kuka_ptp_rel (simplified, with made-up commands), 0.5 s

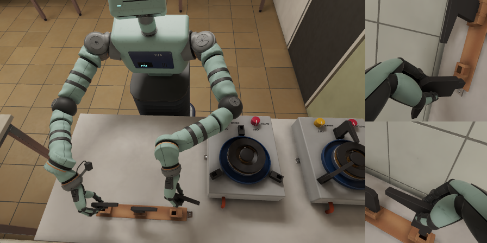R joints 75 39 -34 63 84 -68 55, 736 -134 890, 0 51 -86, 100 0 0, 7, tips 13 30 104, 18 49 105, 3 50 105. L joints 87 41 -59 80 64 -97 60, 700 153 900, 16 45 -88, -96 28 -4, 7, tips 13 -29 104, 19 -47 106, 4 -49 105. Torso joints 156. Base. Camera 851 197 1673, -52 -6 -85, -5 100 -4

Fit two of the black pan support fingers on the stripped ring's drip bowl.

R: PTP_REL {A1 1.45, A2 -3.60, A3 -2.00, A4 11.31, A5 -5.02, A6 0.27, A7 5.33}
R: GRIP(0.0)
L: PTP_REL {A1 -7.53, A2 15.13, A3 5.35, A4 20.32, A5 3.09, A6 14.32, A7 -16.74}
L: GRIP(0.0)
